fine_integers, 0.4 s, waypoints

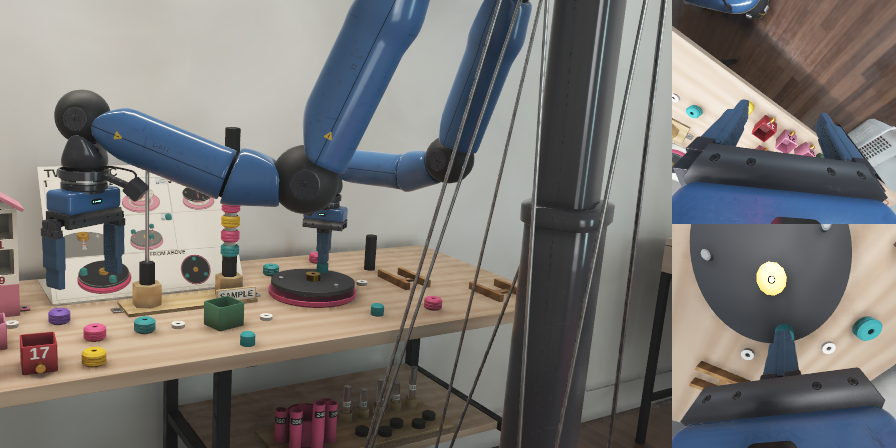R 487 -279 829, 0 0 -100, 97 25 0, 0. L 449 454 960, 0 0 -100, 0 100 0, 94. Base. Camera -376 1167 1273, 49 -85 -21, -86 -51 6
48697,-27912,82888,19182,24846,-10,0,44878,45371,95974,0,-31415,2,9400,0,0,0

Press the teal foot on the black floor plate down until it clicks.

48656,-27823,80872,19193,24857,-6,0,44907,45356,95952,0,-31413,0,9400,-5,-8,0
